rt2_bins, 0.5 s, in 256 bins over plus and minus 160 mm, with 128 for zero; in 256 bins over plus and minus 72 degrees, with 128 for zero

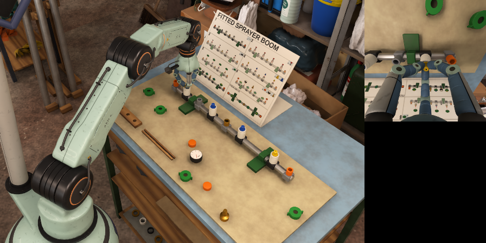R 596 221 99, 1 1 -100, 50 86 1, 7, tips 0 -9 145, 11 7 146, -10 6 146. Base. Camera -195 -682 1104, 46 54 -71, 76 -65 0

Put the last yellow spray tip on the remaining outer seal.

0 128 128 137 128 128 128 255 128 120 132 139 134 134 117 135 135 128 128 128
